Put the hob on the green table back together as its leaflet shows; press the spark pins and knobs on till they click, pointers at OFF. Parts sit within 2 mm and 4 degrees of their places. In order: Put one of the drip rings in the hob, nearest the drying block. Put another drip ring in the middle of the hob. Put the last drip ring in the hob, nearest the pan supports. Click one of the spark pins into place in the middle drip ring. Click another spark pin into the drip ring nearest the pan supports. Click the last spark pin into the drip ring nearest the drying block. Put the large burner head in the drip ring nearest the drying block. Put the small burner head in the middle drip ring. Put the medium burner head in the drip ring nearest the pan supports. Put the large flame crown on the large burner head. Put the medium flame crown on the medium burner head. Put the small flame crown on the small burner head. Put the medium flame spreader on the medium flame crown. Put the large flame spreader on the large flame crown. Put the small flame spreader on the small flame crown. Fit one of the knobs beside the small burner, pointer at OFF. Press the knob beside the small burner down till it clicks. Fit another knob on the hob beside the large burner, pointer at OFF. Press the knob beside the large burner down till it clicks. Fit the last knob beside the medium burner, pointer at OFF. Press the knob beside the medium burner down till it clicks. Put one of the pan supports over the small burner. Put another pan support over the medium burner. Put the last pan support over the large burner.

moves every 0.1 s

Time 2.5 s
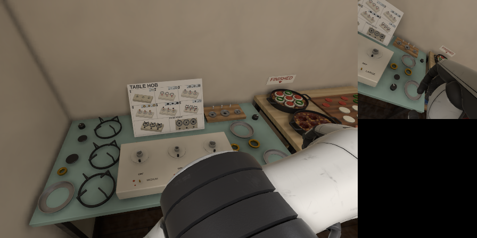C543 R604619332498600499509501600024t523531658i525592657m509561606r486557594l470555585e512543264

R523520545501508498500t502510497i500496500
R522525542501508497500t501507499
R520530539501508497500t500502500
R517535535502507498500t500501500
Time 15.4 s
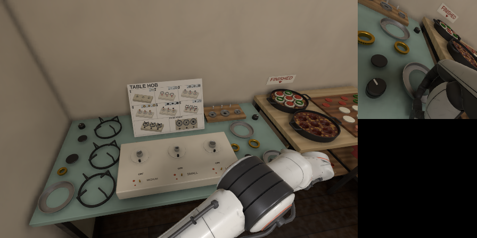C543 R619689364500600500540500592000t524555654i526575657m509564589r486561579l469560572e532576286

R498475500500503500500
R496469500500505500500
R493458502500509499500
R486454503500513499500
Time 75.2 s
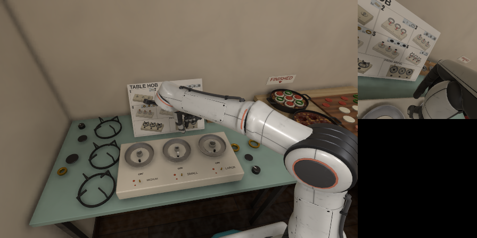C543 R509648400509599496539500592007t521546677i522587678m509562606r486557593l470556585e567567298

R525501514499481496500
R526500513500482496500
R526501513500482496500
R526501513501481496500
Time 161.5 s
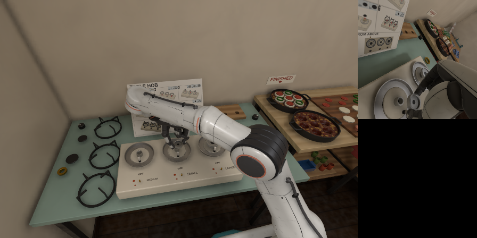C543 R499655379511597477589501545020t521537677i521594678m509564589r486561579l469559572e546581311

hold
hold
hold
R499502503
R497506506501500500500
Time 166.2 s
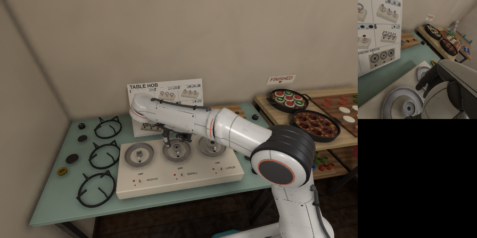C543 R499656384500600500589500545058t521514679i525621681m506564632r486557594l470555585e553574303

Rt500466497i506532497m502576558
Rt500477496i506520497m503569531
Ri506510497m501540504
Ri504503499m500518499
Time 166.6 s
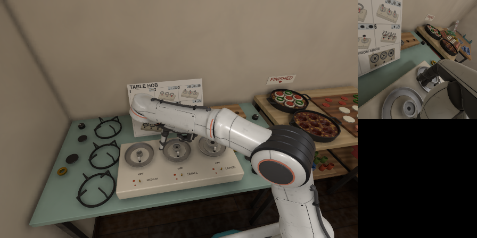C543 R499656384500600500589500545136t521485675i533645678m509642677r486557594l470555585e553574304

hold
R501497500t500503501i500499500m500492501
R501490500t500509502i500493500m500487501
R503483502500499500500t500514501i500492499m500488500
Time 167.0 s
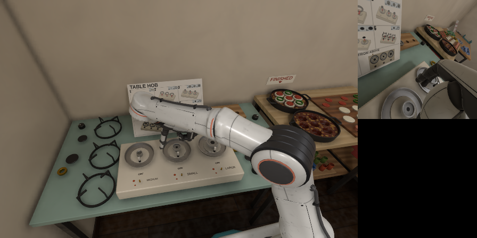C543 R499653384500600500589500545125t521491677i533638680m509637678r486557594l470555585e553574303

R508480509500495500500t500512500i501494498m500489499
R514483518500491500500t500509499i501492499m500489499
R525490527500488500500t500511500i500488500m500488500
R533496532501485500500t500513500i500487500m500488500
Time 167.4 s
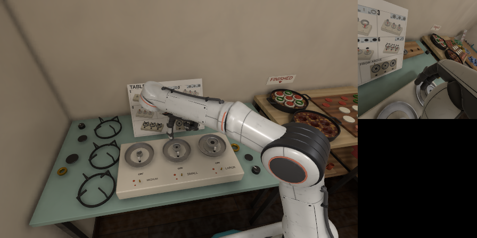C543 R507648394501600499581500558095t521507677i534625678m509622678r486557594l470555585e558572303

R538500533501483500500t500512500i500488500m500488500
R540501531501482500500t500511500i500488500m500488500
R541502530501481500500t500510500i500488500m500495500
R539502529502481500500t500509500i500495500m500496500
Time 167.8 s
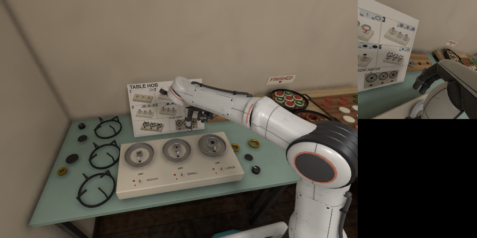C543 R523649408501600499562501579067t521521677i534609678m509610678r486557594l470555585e569568300

R537503529502482500500t500503500i500497500
R536503529502482500500t500503500
R536504530502482500500i500497500m500499500r500500499
R534504531502482500500t500499500i500499500m500500501r500501500
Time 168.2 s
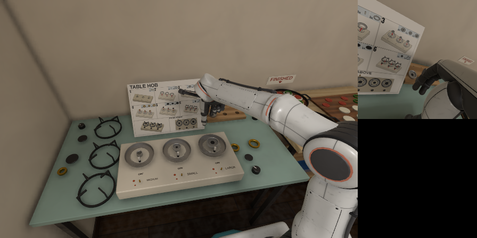C543 R538651421501600500538500592061t521525677i534607678m509608678r486557594l470555585e576566298

R531505532501482500500t500501500
R530506535501482501500
R527507538502482501500t500501500
R524508541502482501500m500500499
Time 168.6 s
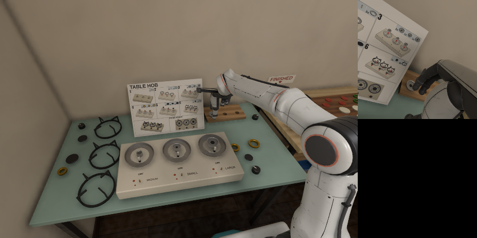C543 R549654437500600500511500599061t521525677i534607678m509608678r486558594l470555585e579567305

R520511544502482500500
R516514546502482500500
R510519544502483501500
R505523539502486501500
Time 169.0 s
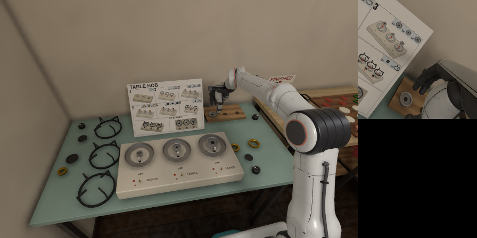C543 R555661456500600500484500599061t521525677i534607678m509608678r486558594l470555585e581575322

R502526529502488501500
R500526519502491501500
R500522509502494501500
R500515503501496501500
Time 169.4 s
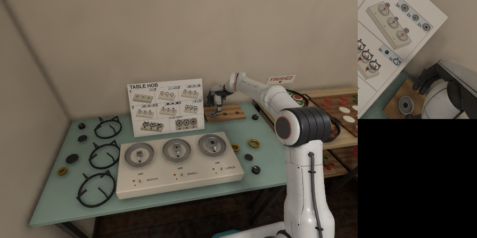C543 R555671464500600501472499596061t521525677i534607678m509608678r486558594l470555585e582582332

R500507500
hold
hold
hold
hold
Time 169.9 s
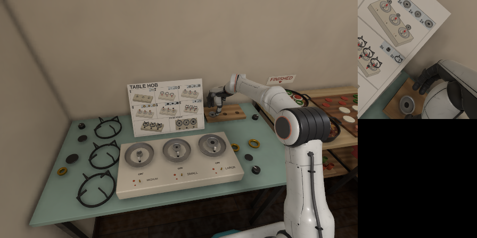C543 R555672464499600501471499596061t521525677i534607678m509608678r486558594l470555585e582583333

hold
R499499499
hold
hold
hold
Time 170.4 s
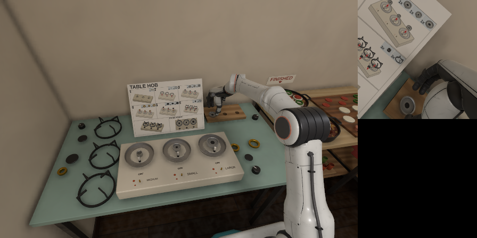C543 R555672464499600501471499596061t521525677i534607678m509608678r486558594l470555585e582583333

R500505500
R500510500
R500515500
R500516499
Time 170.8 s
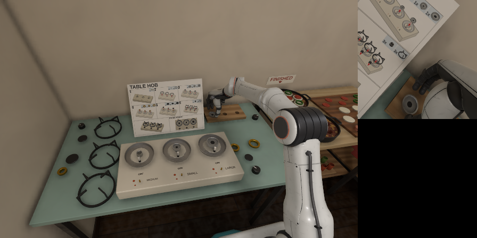C543 R554677464499600501471499596061t521525677i534607678m509608678r486558594l470555585e582584334

R500514499
R500510499
hold
R500501499
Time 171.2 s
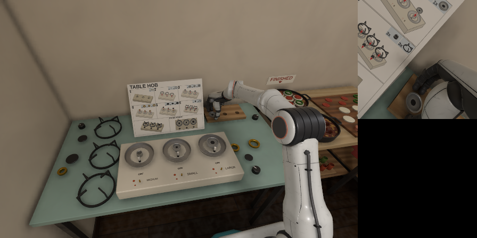C543 R554681464500600501471499596061t521525677i534607678m509608678r486558594l470555585e581585335

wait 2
Rt500505500i500495500m500496500
hold
Ri500495500m500496500
Rt501500500i500495500m500496500
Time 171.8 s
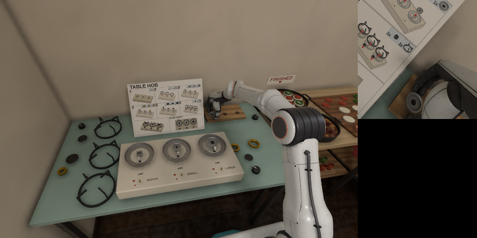C543 R554681464500600501471499596055t521526677i534602678m509604677r486558594l470555585e581585335

Ri500495500m500496500
Ri500495500m500496500
Ri500495500m500496500
Ri500495500m500496500
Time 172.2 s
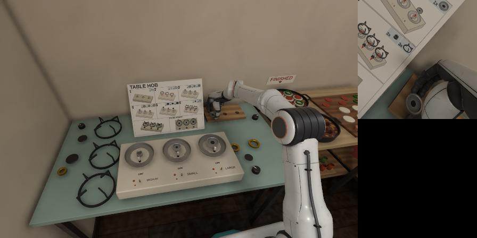C543 R554681464500600501471499596050t521526677i534597678m509599677r486558594l470555585e581585335

Ri500495500m500496500
Ri500501500m500496501
Rm500496500
Rt501506499i499497499m500500499r500500499
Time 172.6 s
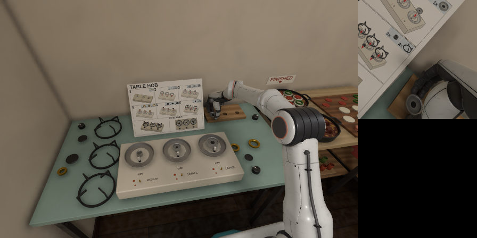C543 R554681464500600501471499596049t521525677i534596678m509595678r486558594l470555585e581585335

Rt501511499i499493499m500498498r500500496l501501497
Rt501514498i499492498m500496498l501501496
Rt501512498m500495498r500500496l501501496
Rt501512498i499492498m500494498r500500496l501501496
